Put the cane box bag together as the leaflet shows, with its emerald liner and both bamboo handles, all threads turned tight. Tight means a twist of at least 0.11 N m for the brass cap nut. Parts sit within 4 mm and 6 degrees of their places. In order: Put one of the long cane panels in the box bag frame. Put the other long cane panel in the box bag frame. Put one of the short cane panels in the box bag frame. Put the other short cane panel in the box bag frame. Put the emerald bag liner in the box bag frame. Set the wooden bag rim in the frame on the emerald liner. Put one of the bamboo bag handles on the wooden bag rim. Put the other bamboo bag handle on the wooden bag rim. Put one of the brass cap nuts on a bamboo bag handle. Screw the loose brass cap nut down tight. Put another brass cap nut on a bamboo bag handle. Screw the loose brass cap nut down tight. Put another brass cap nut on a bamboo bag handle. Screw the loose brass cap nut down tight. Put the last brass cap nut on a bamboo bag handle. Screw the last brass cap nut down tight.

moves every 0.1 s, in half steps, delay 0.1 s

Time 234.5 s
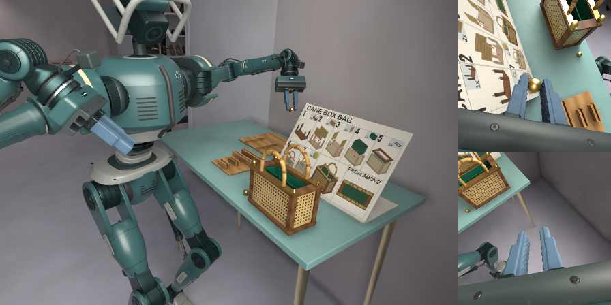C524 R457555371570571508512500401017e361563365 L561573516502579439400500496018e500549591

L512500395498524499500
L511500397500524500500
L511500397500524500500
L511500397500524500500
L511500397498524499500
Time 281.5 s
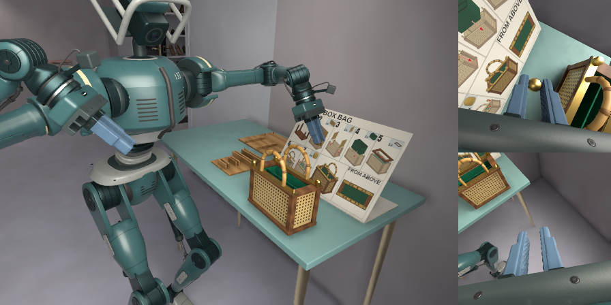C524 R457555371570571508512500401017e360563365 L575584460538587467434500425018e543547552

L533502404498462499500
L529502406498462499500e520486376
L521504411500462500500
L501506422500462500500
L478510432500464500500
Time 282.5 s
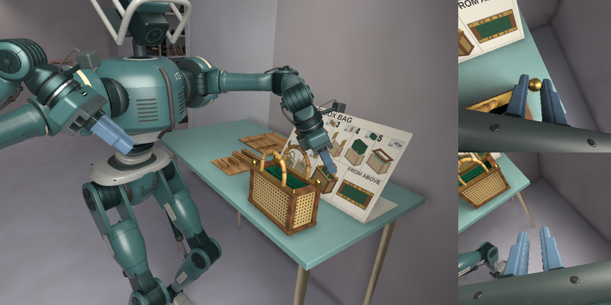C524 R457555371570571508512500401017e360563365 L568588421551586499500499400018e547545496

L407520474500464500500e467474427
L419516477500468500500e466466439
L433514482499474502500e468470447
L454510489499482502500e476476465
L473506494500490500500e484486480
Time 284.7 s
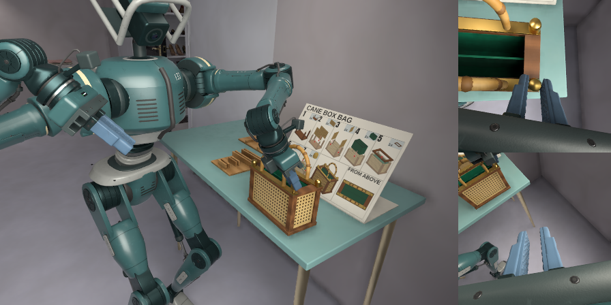C524 R457555371570571508512500401017e360563365 L547598417547586517535500406018e539539479

L498510499
L500510500
L500510500501500503500
L500510500
L500500500500500500500
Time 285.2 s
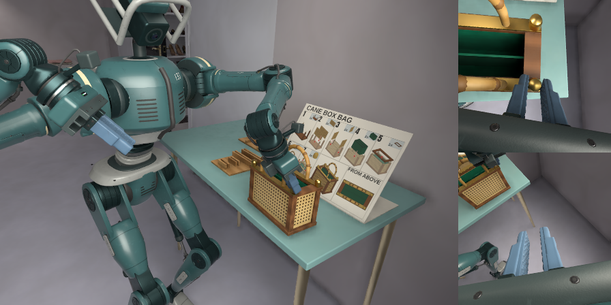C524 R457555372570571508512500401017e360563365 L547600417547587517535500406018e539541479

hold
hold
hold
hold
hold
L500500500500500500510
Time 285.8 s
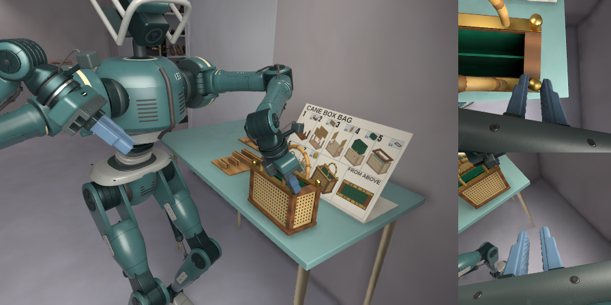C524 R457555371570571508512500401017e360563365 L547600417547587517535500406018e539541479

L500500500500500500508
hold
hold
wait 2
L500500500497500508500
L500500500494500516500
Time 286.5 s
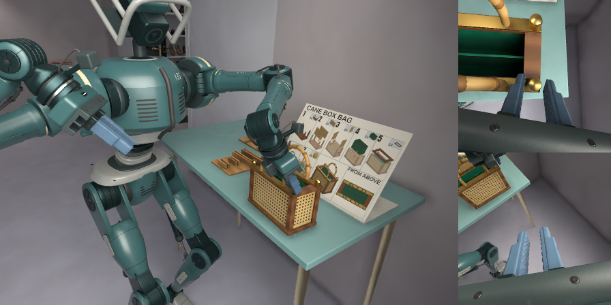C524 R457555371570571508512500401017e360563365 L546600417547587517535500406026e539541479

L500502500492500523500
L500504500488500528500
L500504500488500533500
L498504499488500533500
L498504499488500533500
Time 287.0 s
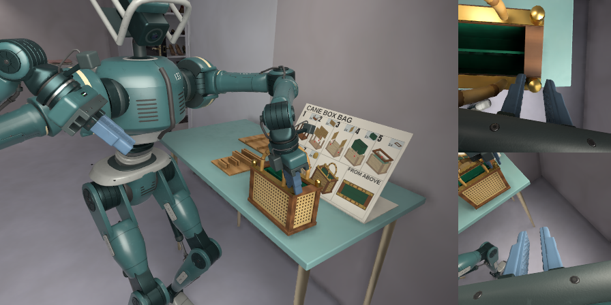C524 R457555371570571508512500401017e360563365 L546600417526596510535500406026e543543485

L498504499488500533500
L498506499490500527500
L498504499493494517500
L498502499496458509500
L500500500498420503500
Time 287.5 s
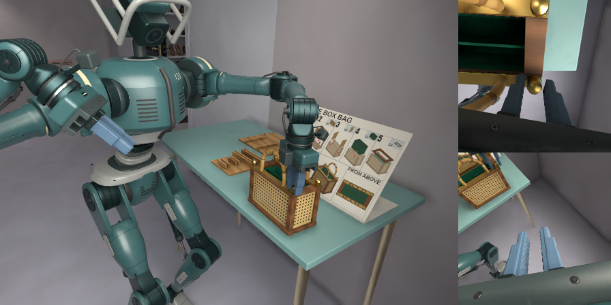C524 R457555371570571508512500401017e360563365 L546601416501600500536500407026e546548491

L500500500500402500500
L500500500501406498500
L500500500501440498500
L500500500500478500500
hold
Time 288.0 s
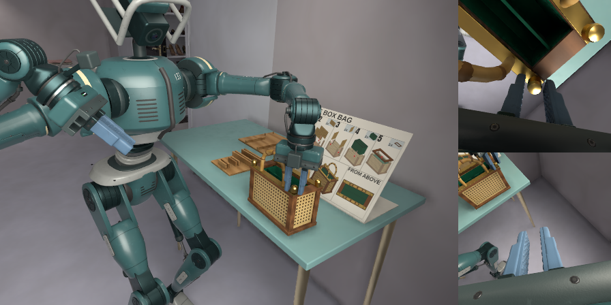C524 R457555371570571508512500401017e360563365 L546601416500600500589500455026e546548491

hold
L500500500500500500488
hold
hold
hold
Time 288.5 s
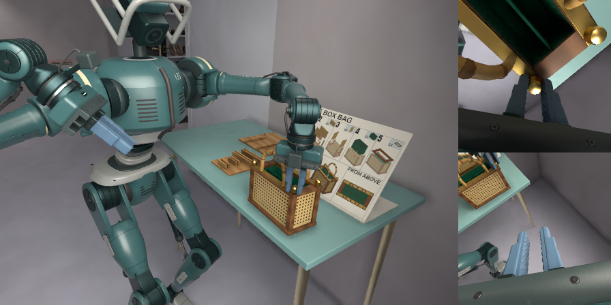C524 R457555371570571508512500401017e360563365 L546601416499600500590500457019e546548492

L500500500500528500500
L500500500500574500495
L500500500500608500500
L500500500500618500500
L500500500500620500500
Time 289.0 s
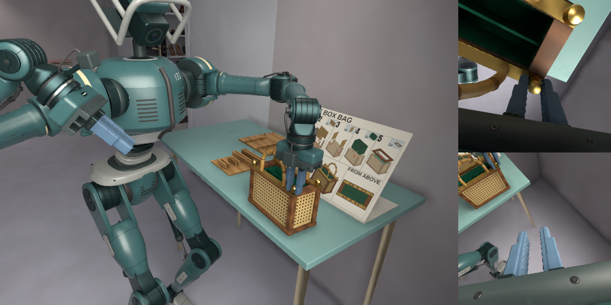C524 R457555371570571508512500401017e360563365 L546601416500600500560500420018e546548491

L500500500500620500500
L501500498499620502500
L501500498499618502500
L501500498500618500500
L501500498500620500500
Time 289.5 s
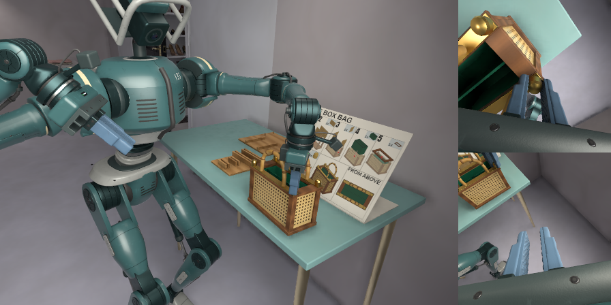C524 R457555372570571508512500401017e360563365 L546602416500600500455500411018e546549491

L501500498500620500500
L501500498500620500500
L499500497499620502500
L499500497499620502500
L499500497499620502500
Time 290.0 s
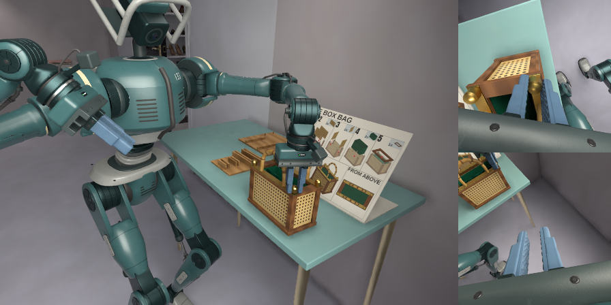C524 R457555372570571508512500401017e360563365 L546602416500600500400500502018e546549491

L498500499500620500500
L500500500500618500500
L500500500499618502500
L498500499499620502500
L498500499500620500500
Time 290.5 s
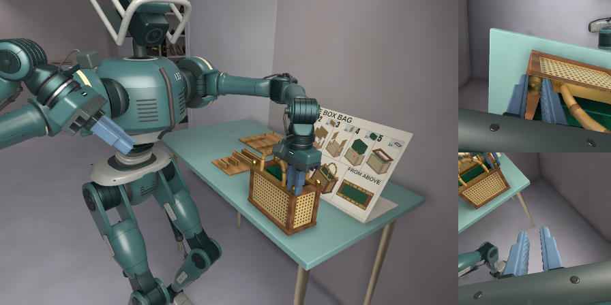C524 R457555371570571508512500401017e360563365 L546602416501600499457501591018e546550492

L498500499500620500500
L500500500502620501500
L500498500502594501510
L500498500500546500507
hold
